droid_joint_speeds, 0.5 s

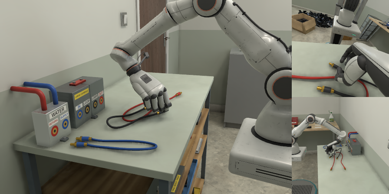R joints 2 39 85 -40 115 167, 531 -60 22, -6 -28 -96, -94 35 -5, 9, tips 24 45 155, 25 89 157, 9 62 105, -14 57 94, -31 55 84. Torso joints 490. Base. Camera 82 892 442, 45 -83 -32, -88 -47 -2

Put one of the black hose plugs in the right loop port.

[0.03, 0.05, 0.02, 0.05, -0.10, 0.03, 0.99, 0.001, 0.009, 0.000, 0.003, -0.016, 0.001, 0.000, 0.000, 0.000, 0.000, 0.000, 0.000, 0.000, 0.000, 0.000, 0.000, 0.000, 0.000, 0.000]
